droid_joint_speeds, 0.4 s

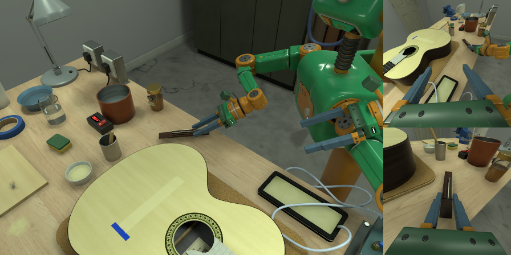R joints 78 15 -90 113 -164 93 91, 481 1 29, 88 7 -47, 7 -100 -1, 27. L joints 35 85 76 144 -42 114 57, 212 231 212, 85 -15 -50, -19 -98 -4, 80. Torso joints 725. Camera 469 706 700, 3 -73 -68, -100 2 -6

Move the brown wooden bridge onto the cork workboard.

[-0.01, 0.01, -0.01, 0.01, -0.02, 0.00, 0.01, 1.00, 0.00, 0.00, 0.00, 0.00, 0.00, 0.00, 0.00, 0.00, 0.000]
